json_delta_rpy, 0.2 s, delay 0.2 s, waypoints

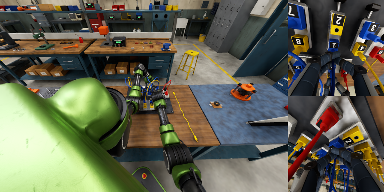R 523 450 101, 9 50 -86, -95 -20 -23, 0, tips 0 -5 144, 12 -3 143, -12 7 147. L 588 547 101, -3 -26 -96, 82 -56 12, 0, tips 0 1 141, 12 2 143, -12 -3 145. Base. Head 49 46. Camera 77 52 737, 46 53 -71, 76 -66 0

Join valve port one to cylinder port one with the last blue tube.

{"right": {"position": {"x": 0.8, "y": -0.2, "z": 2.1}, "rotation": {"roll": -0.1, "pitch": 0.1, "yaw": 0.0}, "grip": 0.20, "thumb": {"thumb_x": 0.0, "thumb_y": -18.0, "thumb_z": 1.7}, "index": {"index_x": 0.0, "index_y": 23.3, "index_z": 4.3}, "middle": {"middle_x": 0.0, "middle_y": 15.1, "middle_z": -1.1}}, "left": {"position": {"x": 0.8, "y": -0.2, "z": 2.9}, "rotation": {"roll": -0.6, "pitch": 0.8, "yaw": 0.0}, "grip": 0.21, "thumb": {"thumb_x": 0.0, "thumb_y": 23.8, "thumb_z": 4.9}, "index": {"index_x": 0.0, "index_y": -22.3, "index_z": 4.2}, "middle": {"middle_x": 0.0, "middle_y": -20.1, "middle_z": 2.3}}, "base": {"forward": -0.2, "left": 0.1, "turn_left": 0.1}, "head": {"pan": -1.0, "tilt": -0.1}}
